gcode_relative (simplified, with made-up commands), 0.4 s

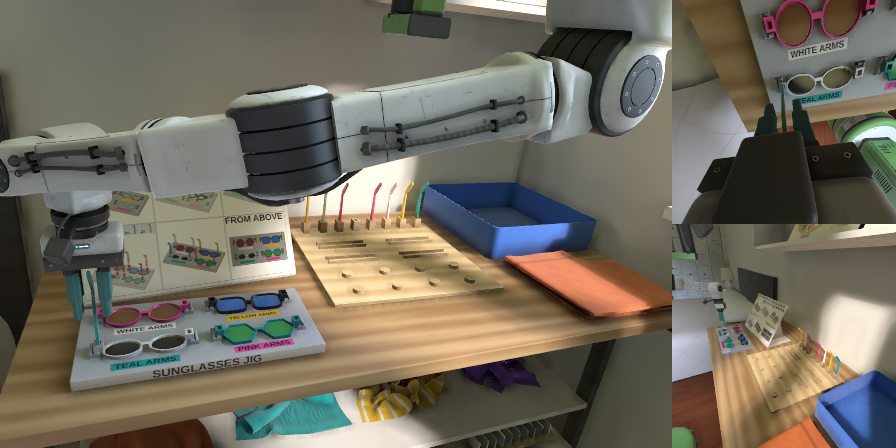R 481 598 106, 0 -1 -100, 14 -99 1, 25. Base. Camera -172 419 508, 90 -23 -37, -21 -97 9

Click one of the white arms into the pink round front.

G91 G1 X13.5 Y1.4 Z44.7
